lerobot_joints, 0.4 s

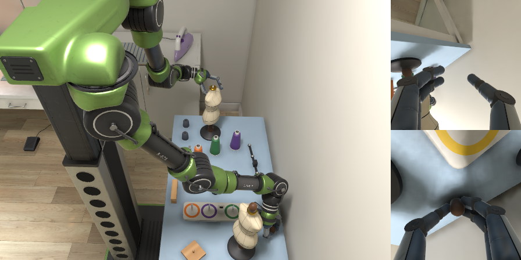R joints -15 25 41 -32 -86 -28, 579 -164 800, 27 -6 -96, 53 84 10, 15, tips 0 -16 144, 12 17 146, -12 15 146. L joints 81 15 49 90 -80 112, 359 573 903, 73 -48 -49, 68 58 46, 43, tips 0 31 145, 12 -29 146, -12 -29 147. Torso joints 778. Base. Camera 281 -705 1977, -2 68 -74, 100 3 0
{"right_j1.pos": -15.3, "right_j2.pos": 25.2, "right_j3.pos": 40.6, "right_j4.pos": -32.3, "right_j5.pos": -85.9, "right_j6.pos": -28.1, "right_grip.pos": 12, "right_thumb_x.pos": 0.0, "right_thumb_y.pos": -16.5, "right_thumb_z.pos": 144.0, "right_index_x.pos": 11.5, "right_index_y.pos": 17.3, "right_index_z.pos": 146.4, "right_middle_x.pos": -11.5, "right_middle_y.pos": 14.9, "right_middle_z.pos": 145.7, "left_j1.pos": 81.0, "left_j2.pos": 14.8, "left_j3.pos": 48.7, "left_j4.pos": 90.1, "left_j5.pos": -79.7, "left_j6.pos": 112.1, "left_grip.pos": 34, "left_thumb_x.pos": 0.0, "left_thumb_y.pos": 30.5, "left_thumb_z.pos": 145.4, "left_index_x.pos": 11.5, "left_index_y.pos": -29.1, "left_index_z.pos": 146.2, "left_middle_x.pos": -11.5, "left_middle_y.pos": -29.4, "left_middle_z.pos": 147.0, "t1.pos": 777.7, "forward.pos": 0.0, "left.pos": 0.0, "turn_left.pos": 0.0}

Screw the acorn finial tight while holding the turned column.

{"right_j1.pos": -15.2, "right_j2.pos": 21.7, "right_j3.pos": 51.4, "right_j4.pos": -32.2, "right_j5.pos": -92.0, "right_j6.pos": -32.0, "right_grip.pos": 0, "right_thumb_x.pos": 0.0, "right_thumb_y.pos": -4.0, "right_thumb_z.pos": 139.1, "right_index_x.pos": 11.5, "right_index_y.pos": 3.5, "right_index_z.pos": 141.5, "right_middle_x.pos": -11.5, "right_middle_y.pos": 5.8, "right_middle_z.pos": 142.6, "left_j1.pos": 81.1, "left_j2.pos": 14.7, "left_j3.pos": 48.8, "left_j4.pos": 90.1, "left_j5.pos": -79.7, "left_j6.pos": 112.1, "left_grip.pos": 34, "left_thumb_x.pos": 0.0, "left_thumb_y.pos": 30.0, "left_thumb_z.pos": 145.5, "left_index_x.pos": 11.5, "left_index_y.pos": -29.2, "left_index_z.pos": 146.1, "left_middle_x.pos": -11.5, "left_middle_y.pos": -29.3, "left_middle_z.pos": 147.0, "t1.pos": 777.7, "forward.pos": 0.0, "left.pos": 0.0, "turn_left.pos": 0.0}
